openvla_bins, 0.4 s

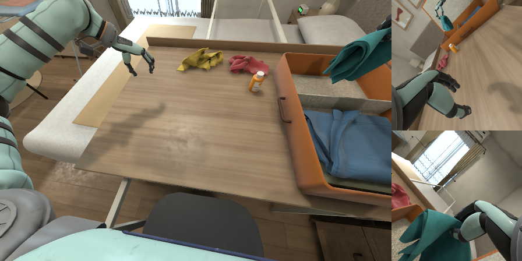R 495 -253 347, 4 8 100, 1 -100 8, 7, tips 10 31 103, 17 50 105, 3 52 105. L -191 -212 469, 3 50 86, -96 27 -12, 44, tips 13 -11 105, 18 -68 105, 4 -67 105. Base. Head 9 49. Camera 426, -3 -51 -86

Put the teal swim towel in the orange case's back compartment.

189 136 142 129 141 141 0 128 128 128 128 128 128 128 128 128 128 128 128 128 128 128 138 128 128 128 128 128 128 128 128 128 128 128 128 128 128
